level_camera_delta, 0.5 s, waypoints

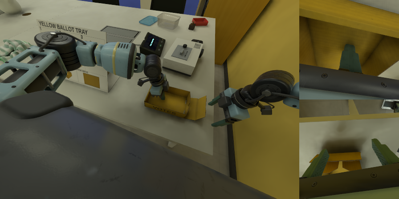R 286 411 185, -20 98 6, -16 2 -99, 93. L 74 463 307, 30 95 -8, 33 -2 95, 0. Camera 1229, 0 85 53, 100 0 0

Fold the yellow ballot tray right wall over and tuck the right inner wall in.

R492546504500500500500 L499513498499500501500
